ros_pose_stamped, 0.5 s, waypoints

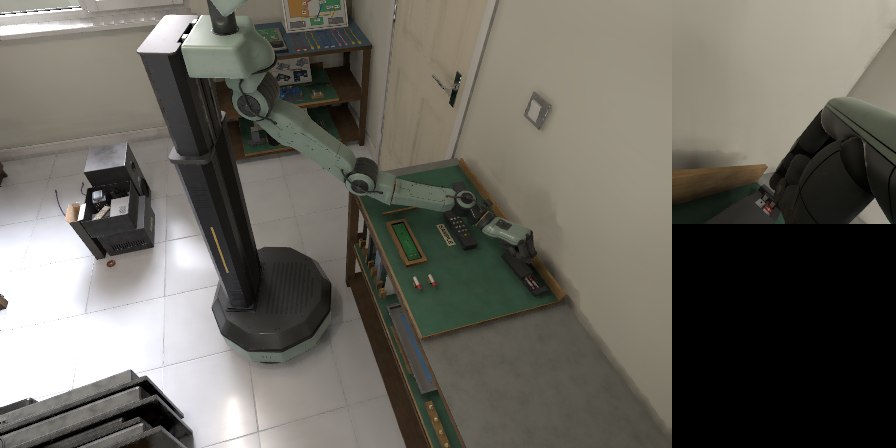R 921 -262 88, 48 -44 -75, 55 -51 66, 0, tips 28 53 96, 24 58 149, 8 52 90, -13 49 79. Camera 334 -1015 1087, -1 66 -75, 100 3 0
pose: {position: {x: 0.9206, y: -0.2617, z: 0.0879}, orientation: {x: 0.859, y: 0.374, z: 0.142, w: 0.321}}
gripper: {position: 0.0000}
thumb: {thumb_x: 0.0275, thumb_y: 0.0527, thumb_z: 0.0965}
index: {index_x: 0.0236, index_y: 0.0575, index_z: 0.1486}
middle: {middle_x: 0.0083, middle_y: 0.0524, middle_z: 0.0898}
ring: {ring_x: -0.0133, ring_y: 0.0487, ring_z: 0.0795}

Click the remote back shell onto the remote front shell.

pose: {position: {x: 0.9208, y: -0.2617, z: 0.0743}, orientation: {x: 0.858, y: 0.375, z: 0.142, w: 0.321}}
thumb: {thumb_x: 0.0271, thumb_y: 0.0527, thumb_z: 0.0969}
index: {index_x: 0.0236, index_y: 0.0576, index_z: 0.1487}
middle: {middle_x: 0.0083, middle_y: 0.0524, middle_z: 0.0897}
ring: {ring_x: -0.0133, ring_y: 0.0487, ring_z: 0.0794}
